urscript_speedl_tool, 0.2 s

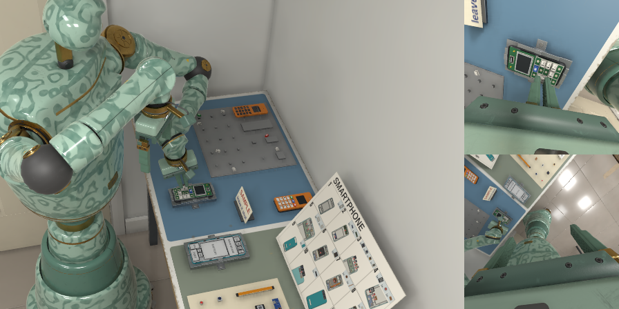R -105 955 998, -1 100 0, -31 0 -95, 110. L -56 1406 1323, 16 98 11, -93 19 -32, 7. Base. Camera 1465, 5 69 72, 100 -7 0

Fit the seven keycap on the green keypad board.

speedl(in_tool([0.000, 0.000, 0.000, 0.00, 0.00, 0.00]), a=5) # right
rq_move(0) # right
speedl(in_tool([-0.028, 0.038, 0.006, 0.04, 0.01, 0.04]), a=5) # left
rq_move(239) # left
set_base([0.000, 0.000, 0.00])
